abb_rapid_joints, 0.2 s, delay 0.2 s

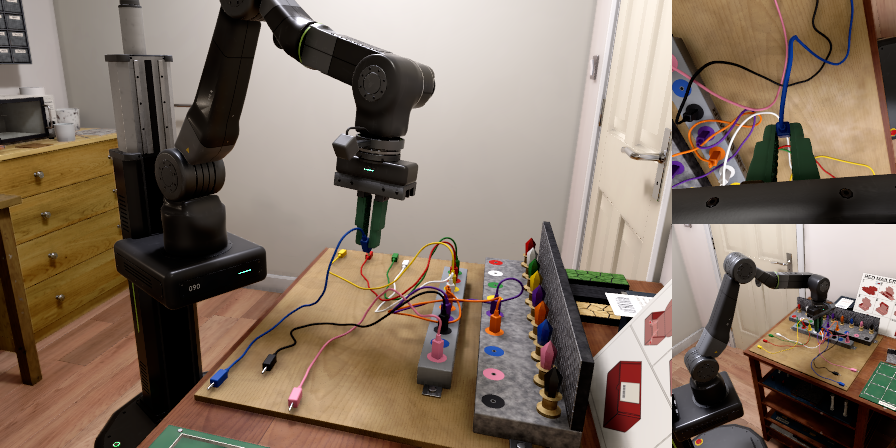R joints -7 40 67 -3 77 82, 623 -11 157, -6 -7 -100, -96 -27 8, 11. Torso joints 391. Camera 1119 -547 407, -69 66 -30, 69 73 0
MoveAbsJ [-6.9,40.5,66.6,-3.5,76.9,81.8], vmax, fine, tool0;
g_MoveTo 10.6;
Set_torso [390.7];

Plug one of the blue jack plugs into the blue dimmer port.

MoveAbsJ [-10.4,50.7,52.9,-21.0,79.4,93.1], vmax, fine, tool0;
g_MoveTo 0.0;
